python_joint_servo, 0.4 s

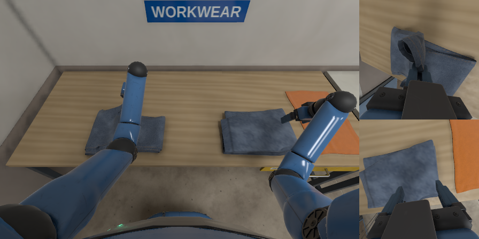R joints 39 28 96 13 -108 -33, 533 -523 981, 34 1 -94, 0 -100 -1, 84. L joints -5 38 75 -24 -112 -4, 642 249 968, 3 38 -93, 0 -93 -38, 14. Torso joints 685. Base. Head 0 55. Camera 103 -3 1600, 57 0 -82, 0 -100 0
right.servo_j([0.683, 0.485, 1.680, 0.232, -1.885, -0.582])
right.gripper.move(0.084)
left.servo_j([-0.089, 0.657, 1.317, -0.418, -1.949, -0.075])
left.gripper.move(0.014)
torso.move(0.685)
base.move(0.000, 0.000, 0.000)
head.move(0.000, 0.958)

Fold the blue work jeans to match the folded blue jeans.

right.servo_j([0.682, 0.484, 1.682, 0.232, -1.885, -0.581])
left.servo_j([-0.088, 0.656, 1.320, -0.417, -1.950, -0.076])
left.gripper.move(0.011)
base.move(0.000, -0.010, 0.000)
head.move(0.002, 0.959)
